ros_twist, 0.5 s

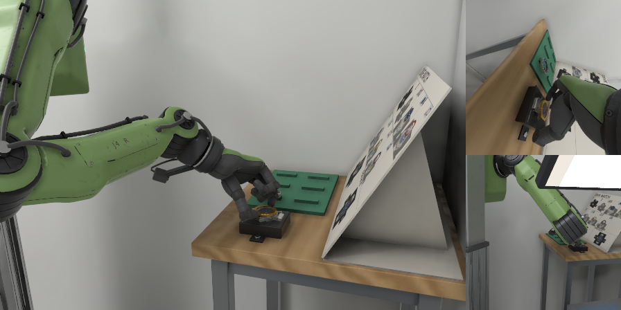R 380 -333 29, 35 -56 -75, 85 53 0, 29, tips 17 17 107, 16 77 107, 6 44 74, -10 40 66. Base. Camera 58 -939 331, 38 89 -27, 92 -40 -3

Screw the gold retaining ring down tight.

twist: {linear: {x: 0.000, y: 0.000, z: 0.000}, angular: {x: 0.00, y: 0.00, z: 0.00}}
gripper: {position: 0.021}
thumb: {thumb_x: 0.001, thumb_y: 0.012, thumb_z: 0.000}
index: {index_x: 0.000, index_y: -0.009, index_z: 0.001}
middle: {middle_x: 0.000, middle_y: 0.000, middle_z: 0.000}
ring: {ring_x: 0.000, ring_y: 0.000, ring_z: 0.000}
cmd_vel: {linear: {x: 0.000, y: 0.000}, angular: {z: 0.000}}
